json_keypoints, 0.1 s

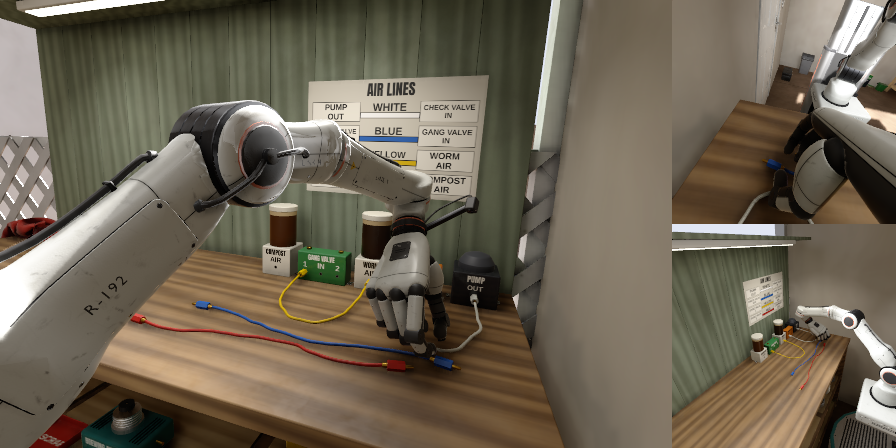R 563 -297 27, -6 -36 -93, -98 21 -2, 18, tips 24 39 155, 24 94 157, 9 62 105, -14 57 94, -30 55 84. Base. Camera 6 -312 329, 93 32 -19, 34 -94 4
{"arm": {"points": [569.3, -254.0, 138.9, 581.2, -301.2, 27.6, 544.1, -293.1, 26.6], "thumb": [24.1, 38.9, 154.8], "index": [24.0, 94.2, 156.8], "middle": [9.2, 62.1, 105.0], "ring": [-14.1, 57.0, 93.8], "little": [-30.0, 55.3, 84.4]}, "base": [0.0, 0.0, 0.000]}

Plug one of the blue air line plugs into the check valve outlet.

{"arm": {"points": [564.0, -261.5, 123.1, 578.9, -308.8, 12.2, 541.9, -300.5, 10.1], "thumb": [24.2, 38.9, 154.8], "index": [23.9, 94.2, 156.7], "middle": [9.1, 62.2, 105.0], "ring": [-14.2, 57.1, 93.6], "little": [-29.6, 55.2, 84.5]}}
